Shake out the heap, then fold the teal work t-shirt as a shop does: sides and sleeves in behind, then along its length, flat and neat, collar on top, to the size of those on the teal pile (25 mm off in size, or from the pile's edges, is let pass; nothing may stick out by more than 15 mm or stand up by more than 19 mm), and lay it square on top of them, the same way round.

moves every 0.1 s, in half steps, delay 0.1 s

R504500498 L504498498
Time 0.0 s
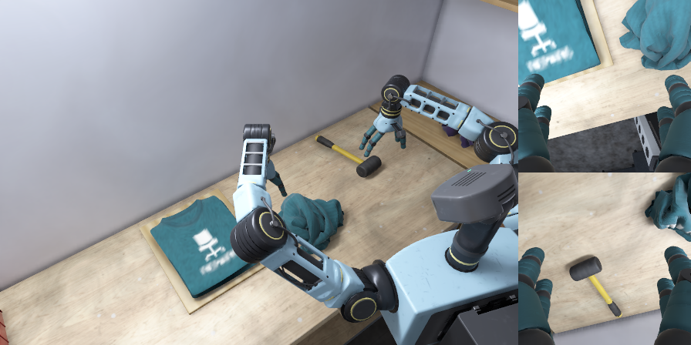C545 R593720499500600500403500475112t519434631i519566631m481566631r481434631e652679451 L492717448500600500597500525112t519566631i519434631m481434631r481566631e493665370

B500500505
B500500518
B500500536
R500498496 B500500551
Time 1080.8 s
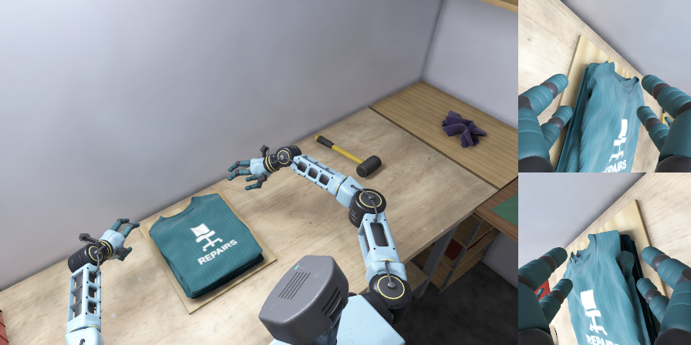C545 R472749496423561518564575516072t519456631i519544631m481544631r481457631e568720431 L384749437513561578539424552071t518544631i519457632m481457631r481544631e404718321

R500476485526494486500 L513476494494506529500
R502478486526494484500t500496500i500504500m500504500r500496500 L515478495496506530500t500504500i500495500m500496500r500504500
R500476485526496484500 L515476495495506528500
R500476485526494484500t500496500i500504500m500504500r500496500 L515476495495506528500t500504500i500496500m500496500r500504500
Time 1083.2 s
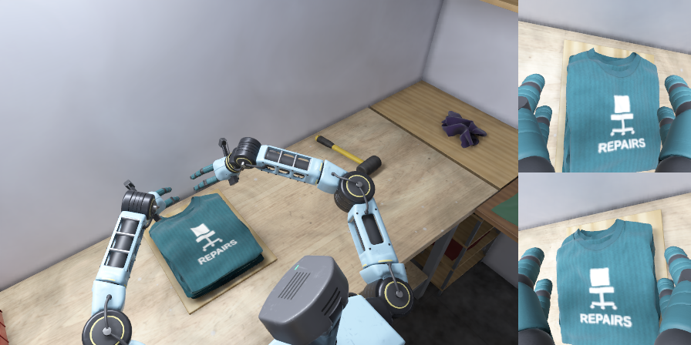C545 R453722470445577533579535551112t519434631i519566631m481566631r481434631e555696426 L413723442489578561578469554112t518566631i519434631m481434631r481566631e416694332

R496492491
R497496495
hold
hold
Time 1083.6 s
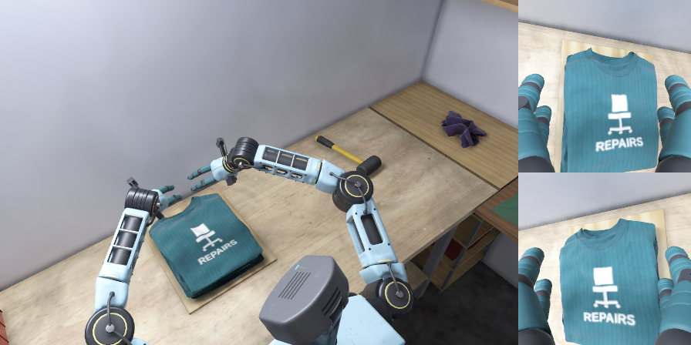C545 R452721468445577533579535551112t519434631i519566631m481566631r481434631e553695425 L414722442488578561578470554112t518566631i519434631m481434631r481566631e417693333

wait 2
R504500500i500499500 L501500497
R508504503t500501501i500498501m500498501r500502501 L498502496i500501501m500501501r500498501
R513508509t500505502i500492503m500492503r500508503 L496504495501500497500t500495501i500507502m500507502r500492502e499500498
R519514518499502503500t500503500i500498500m500497500r500503500 L491506495503498497500t500496500i500504500m500504500r500496500
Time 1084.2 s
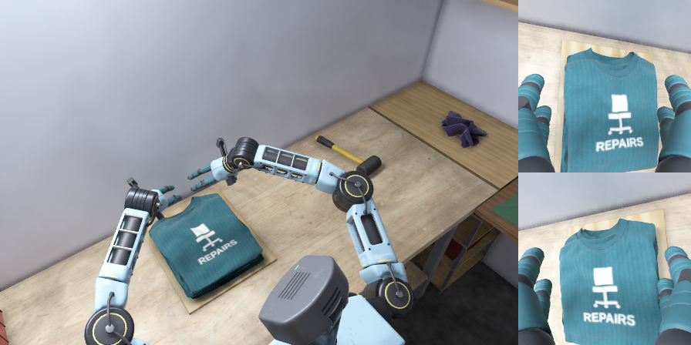C545 R453722469445577533579535551112t519434631i519566631m481566631r481434631e554695425 L414722442488578561578470554112t518566631i519434631m481434631r481566631e417693333

R527520525500502504500t500505501i500493502m500493502r500507502 L487510495506498493500t500493502i500510503m500510503r500490503
R533524533498502505500t500501499i500499498m500500498r500500498 L485514496507498492500t500498499i500501499m500501499r500498499
R538530540499502507500t500503501i500495501m500495501r500505501 L480518496507498492500t500498500i500502500m500502500r500497500
R542534543497504508500t500510502i500484503m500485503r500515503 L480520496509498491500t500492502i500513502m500512502r500487502
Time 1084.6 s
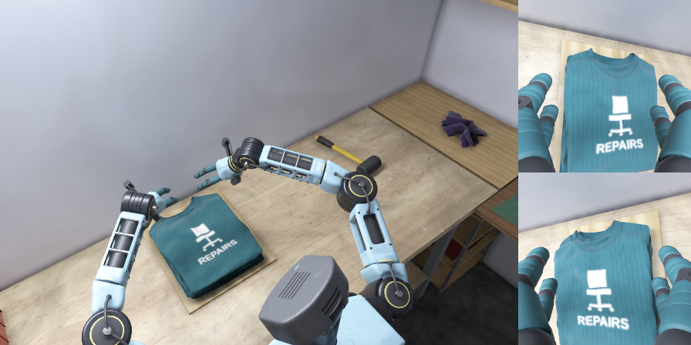C545 R456725473444576533578537550105t519439632i519560633m481560633r481440633e557697427 L412724442490577563577466554102t518560632i519441633m481441633r481558633e415694331

R542534544498504510500t500501500i500499500m500499500r500501500 L479520497508498490500t500497500i500501499m500501499r500499499
R542534543498504510500t500506501i500490502m500490502r500510502 L481522498510496489500t500498499i500500498m500500498r500499498
R541532541500504509500t500498498i500505497m500506497r500494497 L482522499508496490500i500497497m500497497
R537532538499504507500m500504497r500496497 L485524500509496491500t500498499i500501499m500500499r500499499
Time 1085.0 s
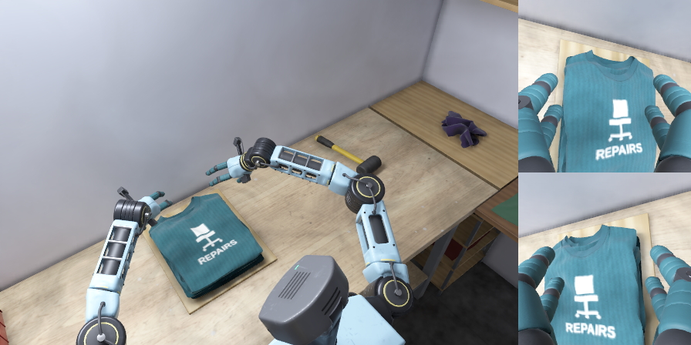C545 R463730480440573533577541548093t519444633i519553634m481553634r481447634e564702429 L408727442494575566574459553094t518556632i519445633m481445633r481554632e412697329

R534530535499504507500t500499498i500504497m500505497r500495497 L486524502509498491500t500496500i500504500m500503500r500496500
R530530532497506508500t500502499i500500498m500500498r500500498 L486524502510498489500t500496500i500505500m500504500r500495500
R524530529498504510500t500504499i500498499m500497499r500503499 L488524503510498489500t500496500m500504500r500495500
R520530524498504510500t500504501i500494501m500494501r500506501 L489526505510498489500t500496500i500504500m500509500r500495500
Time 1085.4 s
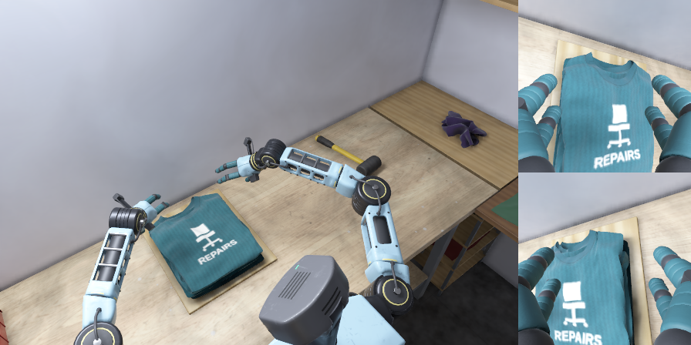C545 R468736487438571534577545546094t519444631i519555631m481556631r481444631e568706429 L405731443497571570570452552089t518553631i519447631m481446631r481552631e410700328

R515526519496504511500t500513501i500480501m500480501r500520501 L492526506508496490500t500496500i500504500m500504500r500495500
R512526517493506510500t500502500i500497500m500498500r500502500 L492526506508496488500t500496500i500504500m500504500r500495500
R508522514488506512500t500507500i500490500m500490500r500510500 L494526507507496481500t500496500i500504500m500504500r500495500
R506524513482506513500t500497499i500504499m500503499r500497499 L495526509505494478500t500496500i500504500r500495500
